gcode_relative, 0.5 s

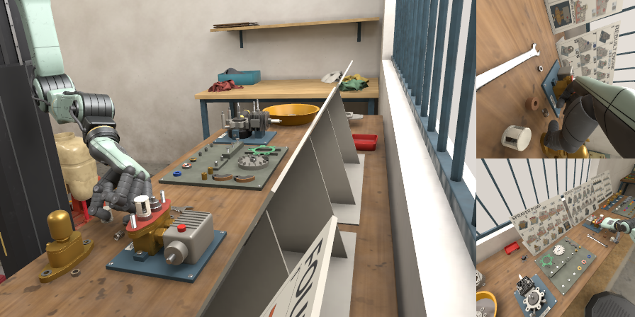R 494 -347 33, -4 -64 -77, 100 -8 2, 18, tips 22 30 129, 23 83 131, 8 52 90, -13 48 80. Base. Camera 936 -872 363, -32 89 -32, 95 31 -7

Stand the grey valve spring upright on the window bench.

G91 G1 X3.4 Y-4.2 Z-15.0 A0.0 B0.0 C0.5 S9.9
M100 (thumb) 0.0 5.3 0.0
M100 (index) 1.4 -7.7 0.4
